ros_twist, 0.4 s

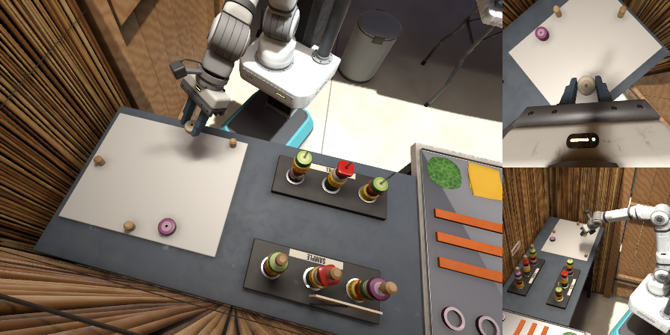R 622 97 131, 52 -13 -85, -23 -97 1, 34. Camera 857 415 665, -39 -22 -89, -60 80 6

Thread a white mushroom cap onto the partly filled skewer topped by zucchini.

twist: {linear: {x: -0.083, y: 0.212, z: 0.066}, angular: {x: -0.01, y: -0.01, z: 0.31}}
gripper: {position: 0.032}
